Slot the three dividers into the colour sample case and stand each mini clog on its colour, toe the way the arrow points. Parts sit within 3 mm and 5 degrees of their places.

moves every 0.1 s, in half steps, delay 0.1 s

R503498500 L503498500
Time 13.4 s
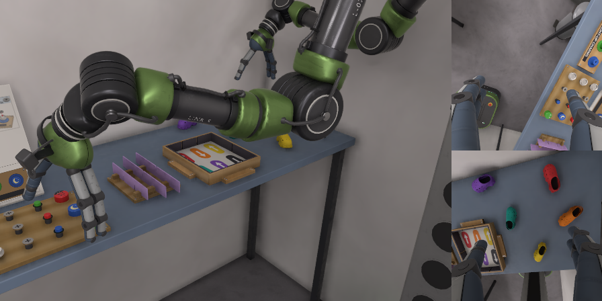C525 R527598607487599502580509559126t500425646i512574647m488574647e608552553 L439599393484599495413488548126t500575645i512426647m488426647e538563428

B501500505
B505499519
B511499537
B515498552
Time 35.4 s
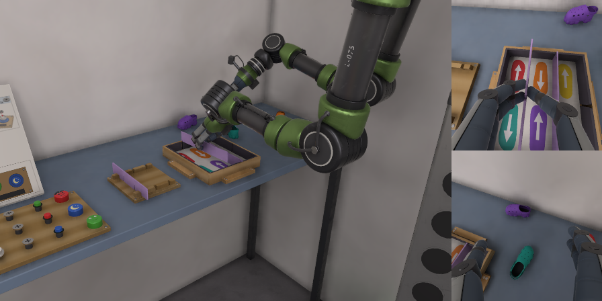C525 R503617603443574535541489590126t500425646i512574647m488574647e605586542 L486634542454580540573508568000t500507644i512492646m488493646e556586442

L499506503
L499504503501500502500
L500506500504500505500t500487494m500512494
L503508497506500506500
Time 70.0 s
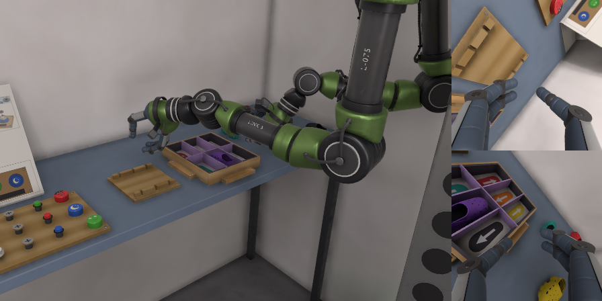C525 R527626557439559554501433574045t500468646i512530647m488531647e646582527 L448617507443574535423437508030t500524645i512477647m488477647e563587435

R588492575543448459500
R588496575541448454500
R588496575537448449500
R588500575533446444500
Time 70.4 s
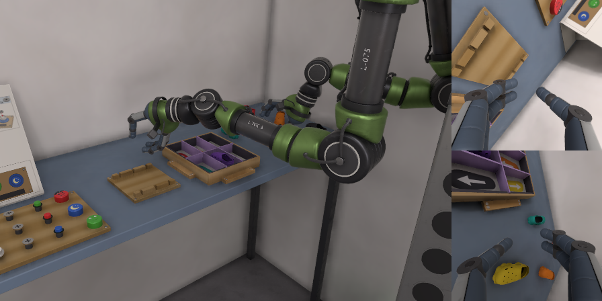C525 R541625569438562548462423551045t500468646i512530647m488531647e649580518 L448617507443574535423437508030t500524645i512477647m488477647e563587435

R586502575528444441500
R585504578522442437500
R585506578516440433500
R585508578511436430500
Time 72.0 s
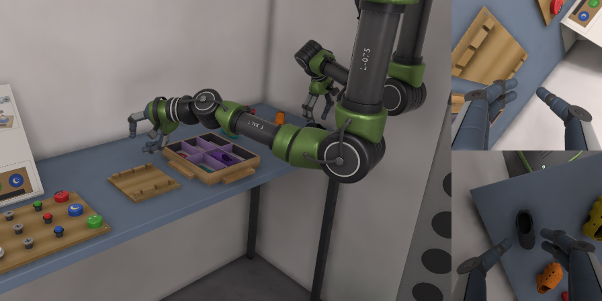C525 R584634606500600500416500446045t500468646i512530647m488531647e620587527 L448617507443574535423437508030t500524645i512477647m488477647e563587435

hold
hold
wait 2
R503514497500498500500t500506500i500495500m500495500
R505528496
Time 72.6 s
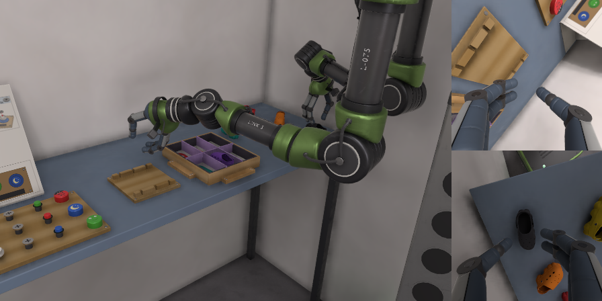C525 R584634606500600500416500446043t500469646i512529647m488530647e620587527 L448617507443574535423437508030t500524645i512477647m488477647e563587435

R505534496t500506500i500495500m500495500
R503526497t500503499
R503516497t500507498i500494499m500494499
R501506497t500501500i500499500m500498500
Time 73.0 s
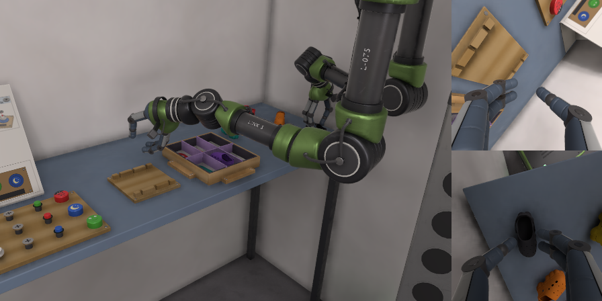C525 R585640606500600500416500445031t500476645i512524647m488524647e621587526 L448617507443574535423437508030t500524645i512477647m488477647e563587435

Rt500499501
Rt500497501
hold
R502498499
Rt500505500i500495500m500495500
R502500499
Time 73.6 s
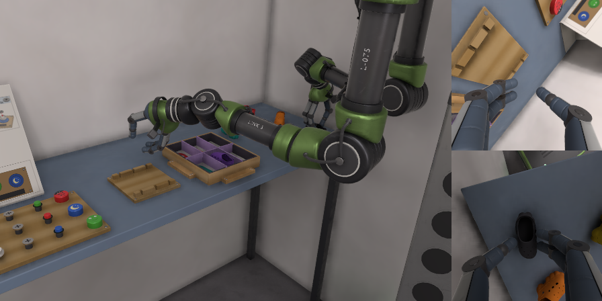C525 R585640606500600500416500445029t500476646i512523647m488523647e621587526 L448617507443574535423437508030t500524645i512477647m488477647e563587435

Rt500506500i500495500m500495500
Rt500503499i500498499m500498499
R502496499t500505498i500496499m500496499
R502490499
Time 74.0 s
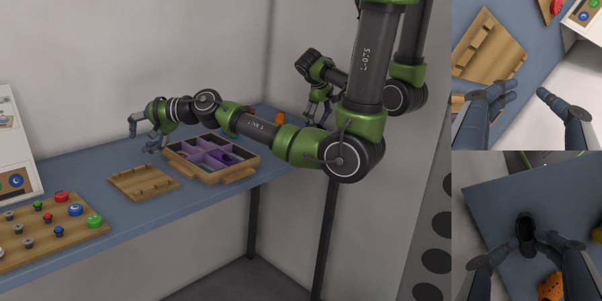C525 R585640606500600500416500445023t500480646i512520647m488520647e621587526 L448617507443574535423437508030t500524645i512477647m488477647e563587435

R497476499501500502500t500506498i500495499m500495499
R493458498501502504500
R473444497507510513500
R447436494515520524500
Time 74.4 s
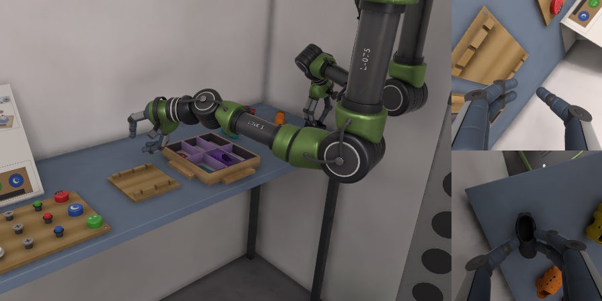C525 R583634606498600501415499447022t500480645i512520647m488519647e620587526 L448617507443574535423437508030t500524645i512477647m488477647e563587435

R415432488521532541500
R388428483526544554500
R374436479525554563500
R370456476520562567500
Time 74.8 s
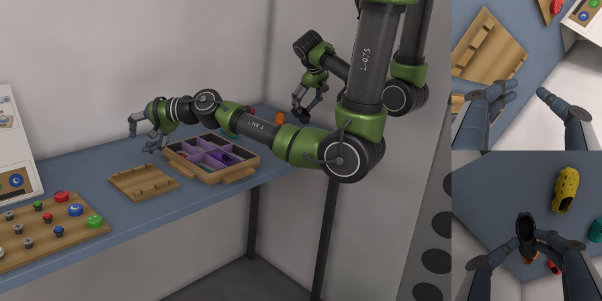C525 R565622604473594519408480466022t500480645i512520647m488519647e622587526 L448617507443574535423437508030t500524645i512477647m488477647e563587435

R375480472514566569500
R385496469510570569500
R395506467503572567500
R406512463496572565500
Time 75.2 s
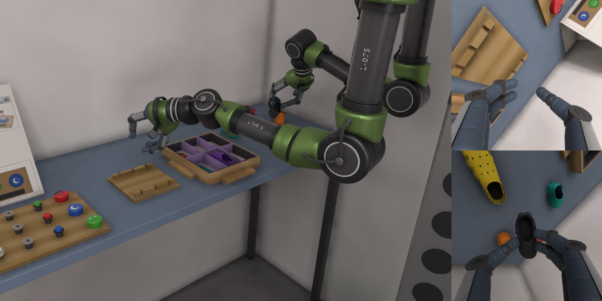C525 R544620600451577542416446500022t500480645i512520647m488519647e624587526 L448617507443574535423437508030t500524645i512477647m488477647e563587435

R416516462489574564500
R425520461483576559500
R432518458475576556500
R442510457469576551500
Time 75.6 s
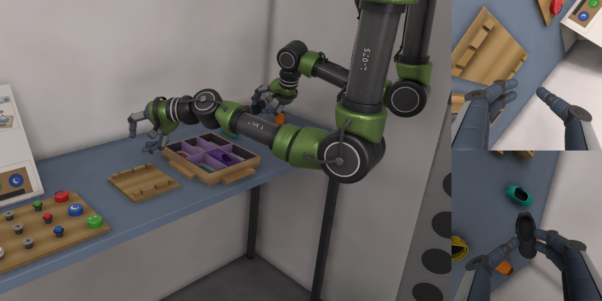C525 R530622594449562559448423536022t500480645i512520647m488519647e625587527 L448617507443574535423437508030t500524645i512477647m488477647e563587435

R449500452464576547500
R456488448458576543500
R460482442452576538500
R464480436448576532500
